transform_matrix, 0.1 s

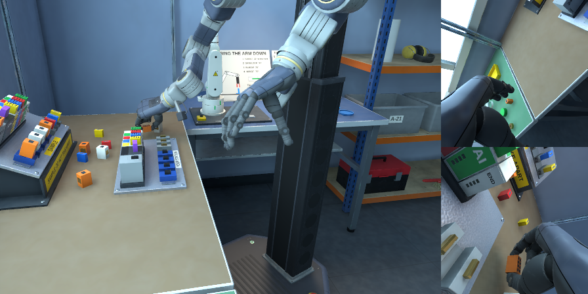R 334 -310 834, -7 -51 -86, 94 -32 11, 10, tips 9 30 123, 17 66 125, 6 45 63, -10 43 56, -22 42 51. L 341 279 1004, 15 36 -92, -92 38 0, 96, tips 15 12 123, 21 -106 124, 4 -106 125, -13 -107 122, -28 -104 102. Base. Camera 727 716 1244, -52 -75 -40, -83 56 3
right matrix: 0.330 0.942 -0.066 0.334 0.801 -0.316 -0.508 -0.310 -0.500 0.115 -0.859 0.834; gripper: 0.010; thumb: 0.009 0.030 0.123; index: 0.017 0.066 0.125; middle: 0.006 0.045 0.063; ring: -0.010 0.043 0.056; little: -0.022 0.042 0.051
left matrix: -0.353 -0.923 0.151 0.341 -0.850 0.384 0.361 0.279 -0.391 -0.001 -0.920 1.004; gripper: 0.096; thumb: 0.015 0.012 0.123; index: 0.021 -0.106 0.124; middle: 0.004 -0.106 0.125; ring: -0.013 -0.107 0.122; little: -0.028 -0.104 0.102
base: 0.000 0.000 0.000

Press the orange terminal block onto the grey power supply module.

right matrix: 0.329 0.942 -0.066 0.333 0.802 -0.316 -0.507 -0.310 -0.499 0.114 -0.859 0.817; gripper: 0.000; thumb: 0.017 0.063 0.109; index: 0.021 0.034 0.110; ring: -0.010 0.042 0.056; little: -0.021 0.041 0.051
left matrix: -0.353 -0.923 0.151 0.341 -0.850 0.384 0.360 0.279 -0.391 -0.001 -0.920 1.003
